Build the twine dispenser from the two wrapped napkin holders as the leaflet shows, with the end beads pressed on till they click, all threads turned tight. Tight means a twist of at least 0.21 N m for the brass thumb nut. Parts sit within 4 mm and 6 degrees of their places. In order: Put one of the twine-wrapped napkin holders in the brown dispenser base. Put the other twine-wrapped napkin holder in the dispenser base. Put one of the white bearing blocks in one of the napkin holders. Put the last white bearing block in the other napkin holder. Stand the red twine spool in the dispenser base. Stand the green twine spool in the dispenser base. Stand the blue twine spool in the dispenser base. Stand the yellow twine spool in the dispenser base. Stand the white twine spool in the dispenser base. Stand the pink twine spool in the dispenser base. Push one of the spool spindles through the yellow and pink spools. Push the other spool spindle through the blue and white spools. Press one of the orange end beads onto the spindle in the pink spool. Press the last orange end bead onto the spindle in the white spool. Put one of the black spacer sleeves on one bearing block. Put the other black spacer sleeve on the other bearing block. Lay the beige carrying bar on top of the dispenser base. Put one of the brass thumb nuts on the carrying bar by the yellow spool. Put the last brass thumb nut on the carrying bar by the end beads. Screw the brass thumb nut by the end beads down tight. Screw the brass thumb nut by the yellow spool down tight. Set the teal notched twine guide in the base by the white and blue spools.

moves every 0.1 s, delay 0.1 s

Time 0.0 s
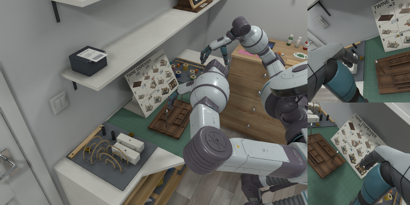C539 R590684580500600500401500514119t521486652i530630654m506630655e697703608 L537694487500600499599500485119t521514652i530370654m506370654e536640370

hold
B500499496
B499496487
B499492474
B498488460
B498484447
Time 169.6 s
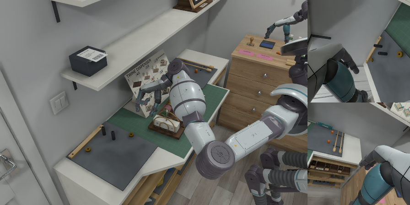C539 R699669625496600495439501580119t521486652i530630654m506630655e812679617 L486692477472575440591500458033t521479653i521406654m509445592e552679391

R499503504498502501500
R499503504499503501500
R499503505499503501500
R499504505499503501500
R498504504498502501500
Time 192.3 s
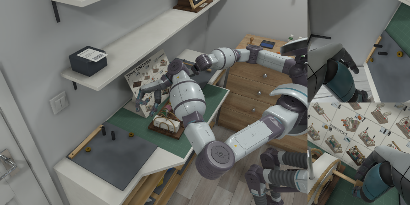C539 R543742586492598484410501544018t522538653i529577654m506577654e673702637 L486692477472575440591500458033t521479653i521406654m509445592e552679391

R498500498501499500500
R497500496
R497500495501499500500
R497500496
R497500496
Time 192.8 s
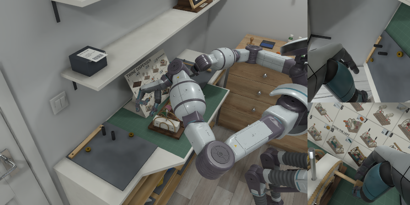C539 R542742585493599485410500543018t522539653i529577654m506577654e672701637 L486692477472575440591500458033t521479653i521406654m509445592e552679391

R498500496
R498500496
R498500496
R497500495
R498500496
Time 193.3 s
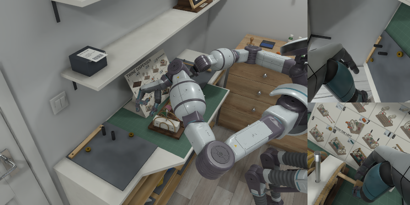C539 R541742583493599485410500543018t522538653i529577654m506577654e670702636 L486692477472575440591500458033t521479653i521406654m509445592e552679391

R498500497
R501500501t500504499m500499500
hold
hold
hold
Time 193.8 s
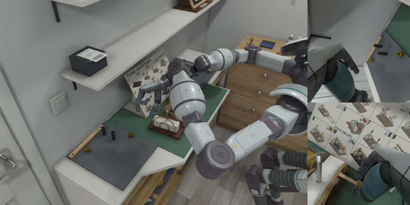C539 R541742582493599485410500543017t522539653i529576654m506577655e669702636 L486692477472575440591500458033t521479653i521406654m509445592e552679391

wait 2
R496500494i500499500
R493500487
R490501482t500503499
R491500483500500499500t501504499i500498500m500497499
R494500489i500499500
Rt500501500
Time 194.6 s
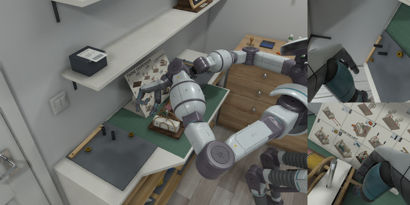C539 R538742577493599485410501543013t522542653i529575654m506576654e664702632 L486692477472575440591500458033t521479653i521406654m509445592e552679391

Rt499500501i500499501m500498501
Rt500499500i501500500m500500501
Rt500498500
Rt500501500i500498500m500499500
Rt500504500i500497500m500498499 L500500500t500501500i500499500
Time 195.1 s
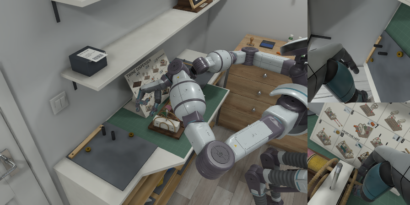C539 R537742576494599485410501543012t522541653i530574654m506574655e663702632 L486692477472575440591500458033t521479653i521406654m509445592e552679391

Rt500502500i500499500m500500499 L509502513505501498500t500502500i500498500
Rt500495500i500505500m500505500 L521506531511501494500
Rt500490500i500510500m500510500 L528508545515502492500t500501500
Rt500490500i500510500m500509500 L528510550516502491500
L525512551516502492500
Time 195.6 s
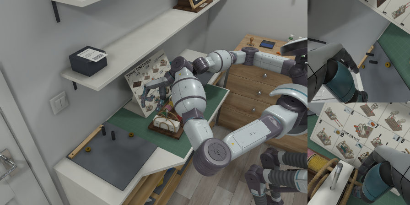C539 R537742576494599485410501543023t522536653i530580655m506580654e663702632 L494695490477585452590500456035t521480653i521404654m509445592e550679394

L522514550516502492500
L520518549515502492500e490501517
L520524548515502492500e492501516
L519530545514502492500
L517534540513501493500
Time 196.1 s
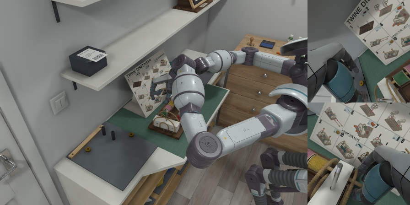C539 R537742576494599485410501543031t521533653i530584655m506584654e663702632 L506704515488596476589499454035t521480653i521404654m509445592e544680403

R502500504 L516538535512501494500
R505500510 L517541534512501495500
R508500515 L518544533512502495500
R509500516 L518545533512502495500
R508500516 L513533524509501496500
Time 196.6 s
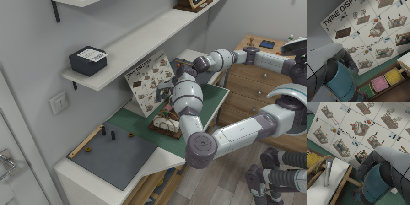C539 R539742580494599485410501543031t521533653i530584655m506584654e666702633 L515724534498600495587499452035t521480653i521404654m509445592e542685408

R507500515 L506517512
R506500511
hold
R501500501
hold
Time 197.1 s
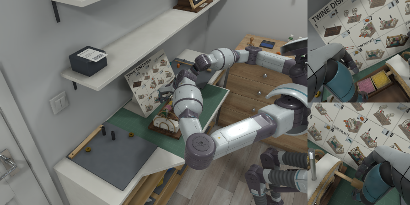C539 R542742585493599484410501543031t521533653i530584655m506584654e671703636 L518730538501600501587500451035t521480653i521404654m509445592e542688409

hold
hold
L500514500499500500500e500499499
L500528500
L500531500
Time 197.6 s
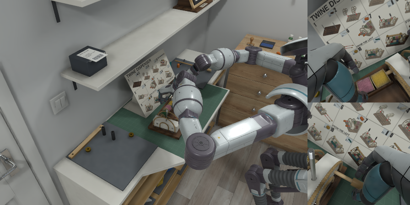C539 R542742585494599485410501543031t521533653i530584655m506584654e671703636 L518734538501600500587499451035t521480653i521404654m509445592e542688409

L500522500
L500511500
hold
hold
L500500500t500498500i500501500
Lt500494500i500505500
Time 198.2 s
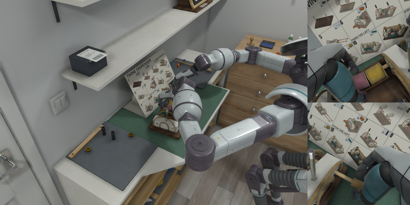C539 R542742585494599485410501543031t521533653i530584655m506584654e671703636 L518742538501600500587499451035t521480653i521404654m509445592e542689408

Lt500491500i501508500
Lt500490500i501510500
Lt500499500i500501500
Lt500497499i500502499m500500498
Lt501494499i501506499m500501496
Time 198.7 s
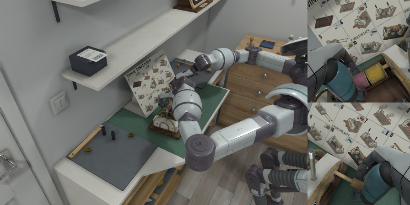C539 R542742585494599485410501543031t521533653i530584655m506584654e671703636 L518742538501600500587499451023t521472653i522412655m509445592e542689408

Lt501493499i501507499
Lt501492499i501508499m500500496
Lm500500496
Lt500492499i501508499m500500496
Lt500491499m500500496
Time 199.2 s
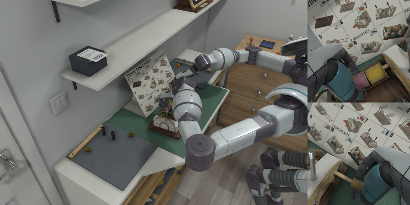C539 R542742585494599485410501543031t521533653i530584655m506584654e671703636 L518742538501600500587499451021t522471653i522414654m509446586e542689408

Lm500500496
hold
Lm500499497
hold
L501501501
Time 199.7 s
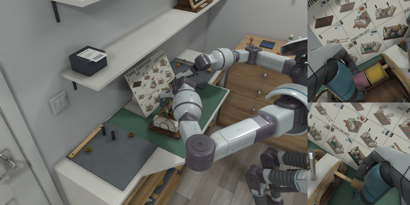C539 R542742585494599485410501543031t521533653i530584655m506584654e671703636 L518742538501600500587499451020t521470653i522413654m509446581e542689408

L502501501
L502500501
L502500501
L501501501
hold
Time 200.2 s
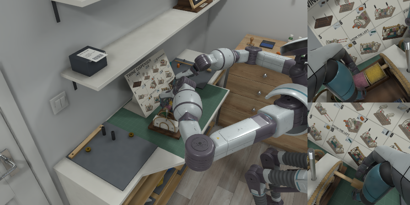C539 R542742585494599485410501543031t521533653i530584655m506584654e671703636 L519742539501600500587499451021t521470653i522413654m509445580e542690409

L500502500
L499503499
hold
L499502499
hold
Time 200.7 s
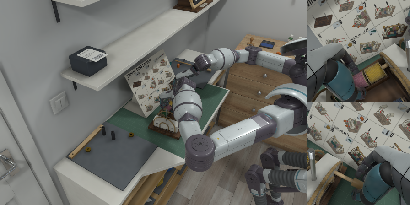C539 R542742585494599485410501543031t521533653i530584655m506584654e671703636 L518742538501600500587499451021t521470653i522413654m509445580e542690408

L500501500
hold
Lt502492498m500499499
L500501500t502494499i501506499
Lt500498500i500502500m500501500
R500500499 L500498500t499500500i500499500m500501501
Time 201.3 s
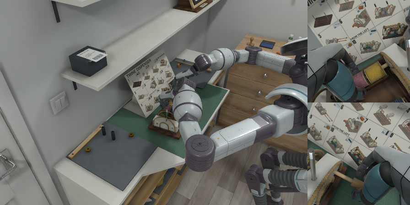C539 R542742585494599485410501543031t521533653i530584655m506584654e671703636 L518743538501600500587499451021t521470653i522413654m509444579e542690408

L500482499t499500500
R500500498 L500465495t500501500i500499500
R501499499 L501454482501502502500t500501500
R501499499 L502454468502505504500t500504500i500497500
L502457459503506504500t500507500i499493500m500501506
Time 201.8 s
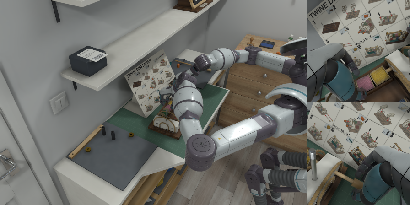C539 R542742585494599484410501543031t521533653i530584655m506584654e671703636 L518732536500600500587500450023t521472653i522411655m509445580e543687406

L500460457503506504500i499495500m500501509
L496464457503507504500m500501509
L491467456503507504500m499500506
L483473452504507504500t501501500m499499504e541489453
L475478449504508505500e545491454
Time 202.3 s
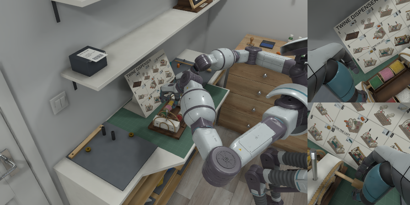C539 R542742585494599484410501543031t521533653i530584655m506584654e671703636 L517712515492600506580510441032t521478653i521406655m509446590e559679382

L470485448505509505500e546493458
Re500496501 L469491448504509505500e544495463
L469494448505508505500m500500501e542497468
L471496451505507505500e537498474
L481498467503504503500
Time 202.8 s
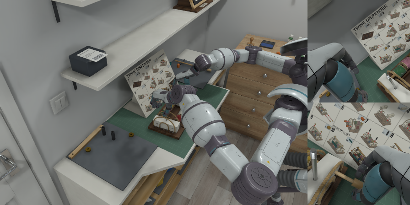C539 R542742585493599485410501543031t521533653i530584655m506584654e671702636 L503705490485598515569521431033t522479653i521405655m508446592e580676362

L492500487501502502500
hold
hold
L500500500
L504498511499497498500t500501500i500498500
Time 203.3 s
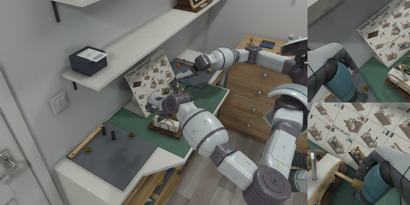C539 R542742585494599485410501543031t521533653i530584655m506584654e671702636 L498704482482597518566526429033t522479653i521405655m508446593e586676358

L511495532497493495500
L517495552496491493500t500501500i500499500
L519498559495490493500
L518505558495490493500
L517512555496491494500
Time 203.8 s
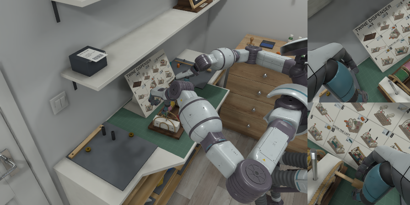C539 R542742585494599485410501543031t521533653i530584655m506584654e671702636 L503703498489599513575517436035t521480653i521404655m508446593e572676369

L516521552496492495500
L515527549497493495500
L514533545497494496500
L514538541497495496500e473509539
L514542538497495497500e477510537
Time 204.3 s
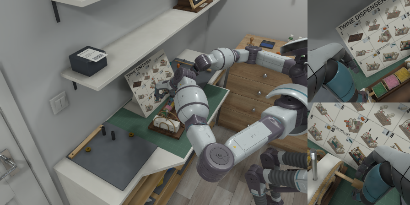C539 R542742585494599485410501543031t521533653i530584655m506584654e671702636 L512713523497600505584505446035t521480653i521404655m508446593e551682392

L514542537498495497500
L512536529498496497500
L506519515
hold
hold
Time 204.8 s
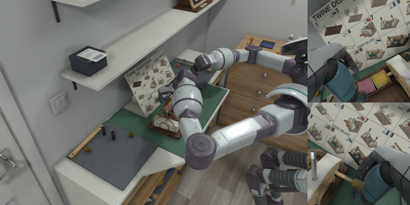C539 R542742585494599484410501543031t521533653i530584655m506584654e671702636 L518731538502600501588499452035t521480653i521404655m508446593e542688408

L501499499
hold
L500501501
L500501501
L500501501
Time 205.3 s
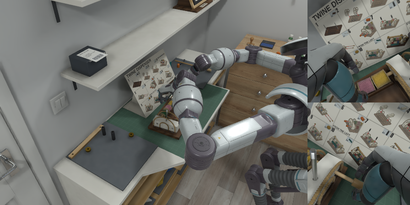C539 R542742585494599485410501543031t521533653i530584655m506584654e671702636 L518731538502600501588499452035t521480653i521404655m508446593e542688408

hold
hold
hold
L501515500
L501528501500499501500
L500531501
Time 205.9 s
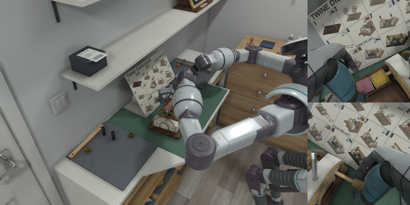C539 R542742584494599485410501543031t521533653i530584655m506584654e671702636 L518735538502600501588499452035t521480653i521404655m508446593e542688408

L500522501
L500512500500500500500
hold
hold
Lt500498500i500502500
Lt500494500i500505500
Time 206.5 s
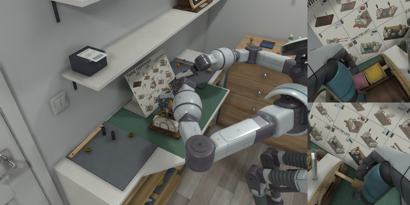C539 R542742584494599485410501543031t521533653i530584655m506584654e671702636 L518742539501600501588499453035t521480653i521404655m508446593e542691408

Lt500491500i501508500
Lt500489500i501510500
Lt500499500i500502500
Lt500496499i500504499m500500498
Lt501493498i501508498m500501496
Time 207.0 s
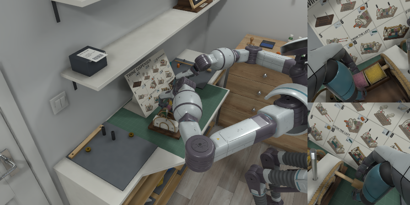C539 R542742584494599485410501543031t521533653i530584655m506584654e671702636 L518742539501600501588499453022t521471654i522412655m508446593e542691408

Lt501492498
Lt500491499i501509499m500500496
Lt500492499m500500496
Lm500500496
Lm500500496
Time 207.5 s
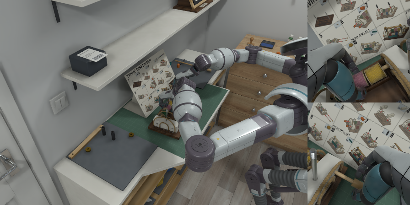C539 R542742584494599485410501543031t521533653i530584655m506584654e671702636 L518742539501600501588500453020t521470653i522413655m508446587e542691408

hold
Lm501500496
hold
Lm500499497
L500499499
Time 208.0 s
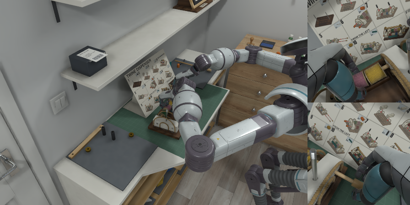C539 R542742584494599485410501543031t521533653i530584655m506584654e671702636 L518742539501600501588500453020t521470653i522413655m509446581e542691408

L500499498
hold
hold
hold
hold
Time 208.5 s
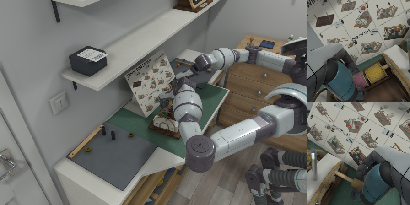C539 R542742584494599485410501543031t521533653i530584655m506584654e671702636 L518742538501600501588500453021t521470653i522413655m509445579e542691408

L501500501
hold
L501500502
L501500502
hold
L502500501
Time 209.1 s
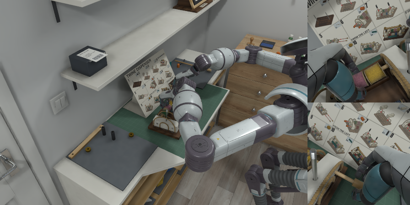C539 R542742584494599485410501543031t521533653i530584655m506584654e671702636 L519742539501600501588499453021t521470653i522413655m509445579e542691409

L501501501
L501502501
L500502500
L500502500
L500502499
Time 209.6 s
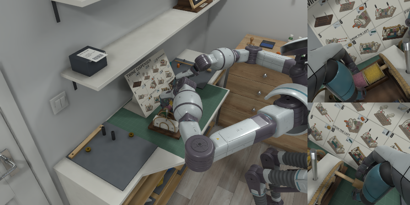C539 R542742584494599485410501543031t521533653i530584655m506584654e671702636 L519743539501600501588500453021t521470653i522413655m509445579e542691409

L500503499
L499503499
L499503499
hold
hold
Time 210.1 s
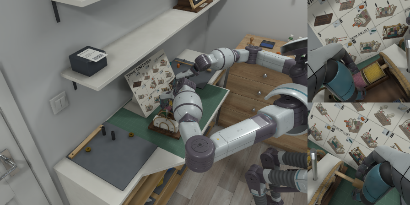C539 R542742584494599485410501543031t521533653i530584655m506584654e671702636 L519743539501600501588500453020t521470653i522414655m509445579e542691408

hold
Lt501496499i501504499
Lt501500500i500501500
Lt500501500i500499500
hold
Lt500501500i500499500
Lt500501500i500499500
Lt500505500i499495500m500500501
Lt500508500i499492500m500501506
